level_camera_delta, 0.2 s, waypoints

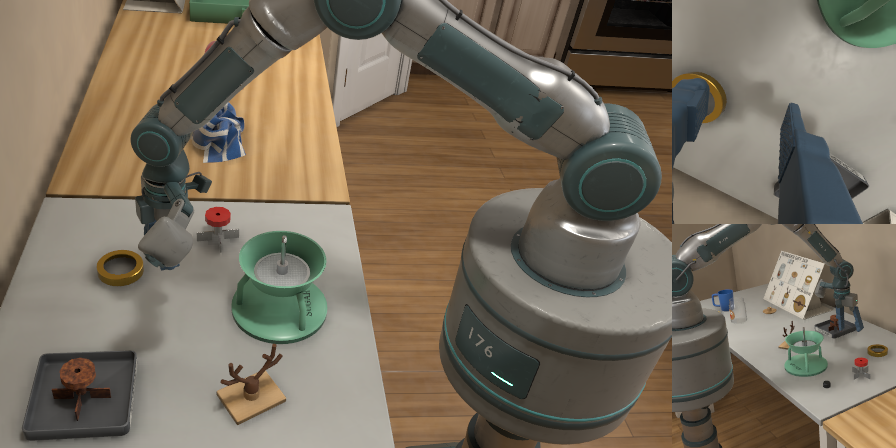R -208 804 905, -1 100 -1, 48 0 -88, 68. Base. Camera 920, 6 61 79, 100 -10 0

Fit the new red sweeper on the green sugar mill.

R517501555501517499500
